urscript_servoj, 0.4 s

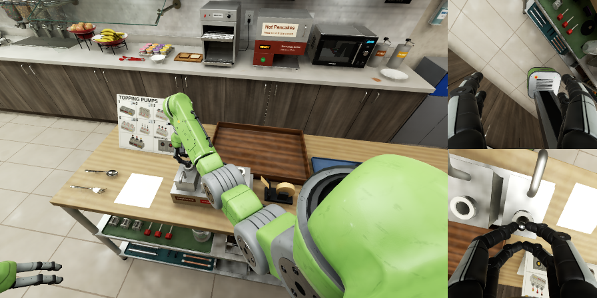R joints 4 34 33 45 122 146 55, 640 -240 191, 0 0 -100, 47 88 0, 11, tips 19 -14 146, 18 13 147, -18 6 144, -18 -6 144. L joints 17 -19 84 50 67 -156 140, 469 318 189, 0 0 -100, 0 -100 0, 126, tips 18 74 147, 18 -74 147, -18 -74 147, -18 74 147. Torso joints 831. Base. Head -35 45. Camera 101 -46 801, 58 -41 -71, -57 -82 0
servoj([0.0765, 0.5901, 0.5766, 0.7830, 2.1240, 2.5426, 0.9652]) # right
rq_move(233) # right
set_thumb([0.019, -0.014, 0.146]) # right
set_index([0.018, 0.013, 0.147]) # right
set_middle([-0.018, 0.006, 0.144]) # right
set_ring([-0.018, -0.006, 0.144]) # right
servoj([0.3013, -0.3289, 1.4710, 0.8805, 1.1652, -2.7204, 2.4348]) # left
rq_move(0) # left
set_thumb([0.018, 0.074, 0.147]) # left
set_index([0.018, -0.074, 0.147]) # left
set_middle([-0.018, -0.074, 0.147]) # left
set_ring([-0.018, 0.074, 0.147]) # left
set_torso([0.831])
set_base([0.000, 0.000, 0.0000])
set_head([-0.6110, 0.7846])

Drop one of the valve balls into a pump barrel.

servoj([0.0762, 0.5879, 0.5497, 0.8002, 2.1465, 2.5135, 0.9891]) # right
rq_move(255) # right
set_thumb([0.019, -0.005, 0.142]) # right
set_index([0.018, 0.000, 0.141]) # right
set_middle([-0.018, 0.000, 0.141]) # right
set_ring([-0.018, 0.000, 0.141]) # right
set_base([0.000, 0.000, 0.0002])
